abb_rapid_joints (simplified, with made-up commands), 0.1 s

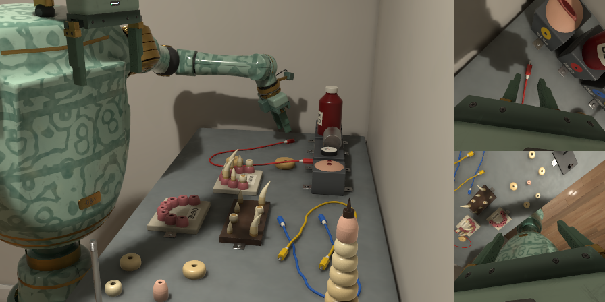R joints 134 28 -83 110 -95 125 -136, 338 -84 376, 0 0 -100, 0 -100 0, 110. L joints 123 127 -115 101 85 -83 62, 224 712 59, 21 33 -92, 85 -53 0, 35. Torso joints 316. Base. Camera 978 -662 542, -54 77 -34, 82 58 0
T_ROB_R: MoveAbsJ [133.6,28.1,-83.0,109.9,-95.2,124.5,-136.2], v10, fine, tool0;
T_ROB_R: g_MoveTo 110.0;
T_ROB_L: MoveAbsJ [123.0,126.7,-114.5,101.1,85.0,-83.4,62.5], v10, fine, tool0;
T_ROB_L: g_MoveTo 35.3;
Set_torso [315.7];
Set_base [0.0,0.0,0.0];

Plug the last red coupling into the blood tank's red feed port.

T_ROB_L: MoveAbsJ [123.4,126.3,-115.6,100.0,84.5,-82.4,62.0], v50, fine, tool0;
Set_base [0.1,0.0,0.0];
